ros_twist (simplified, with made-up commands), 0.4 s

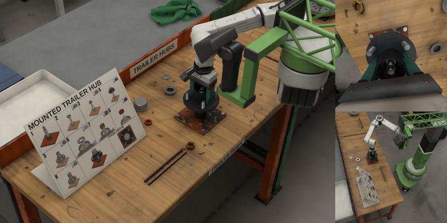R 706 -18 110, 0 0 -100, 100 5 0, 63. Base. Camera -147 1054 1280, 51 -53 -68, -72 -69 0

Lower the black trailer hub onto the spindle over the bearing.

twist: {linear: {x: -0.001, y: 0.000, z: -0.054}, angular: {x: 0.00, y: 0.00, z: 0.00}}
gripper: {position: 0.051}
cmd_vel: {linear: {x: 0.000, y: 0.000}, angular: {z: 0.000}}
